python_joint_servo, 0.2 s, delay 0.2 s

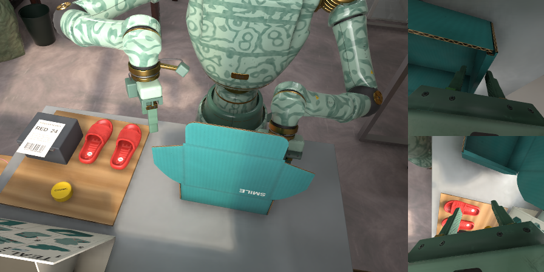R joints 86 48 -64 113 123 -126 -12, 499 -216 967, 16 3 -99, 87 47 15, 68. L joints 57 24 -54 108 74 -123 -82, 543 108 850, 43 -2 -90, 4 100 0, 44. Torso joints 261. Base. Camera 1025 -32 1557, -64 -6 -77, -14 99 4
right.servo_j([1.494, 0.832, -1.123, 1.981, 2.147, -2.206, -0.216])
right.gripper.move(0.068)
left.servo_j([0.987, 0.412, -0.939, 1.883, 1.287, -2.146, -1.434])
left.gripper.move(0.044)
torso.move(0.261)
base.move(0.000, 0.000, 0.000)

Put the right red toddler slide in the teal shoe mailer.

right.servo_j([1.405, 1.034, -1.093, 1.969, 2.196, -2.023, -0.055])
left.servo_j([1.140, 0.498, -0.844, 1.923, 1.745, -2.324, -1.070])
